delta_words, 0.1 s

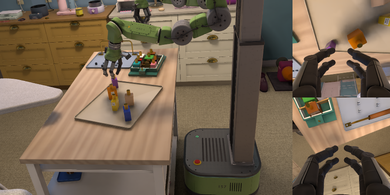R -75 562 1989, 0 100 -1, -88 1 47, 14, tips 18 -15 146, 18 15 147, -18 15 146, -18 -15 146. L -239 655 1432, -24 97 10, -40 0 -92, 30, tips 18 23 146, 18 -23 146, -18 -24 146, -18 23 146. Base. Camera 768, -5 49 87, 100 9 0

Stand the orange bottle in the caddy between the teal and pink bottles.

R right 0 open 1t500500500i500500500m500500500r500500500 L left 16 down 5 near 39 ccw 4 close 1t500499500i500500500m500501500r500500500 B500500500
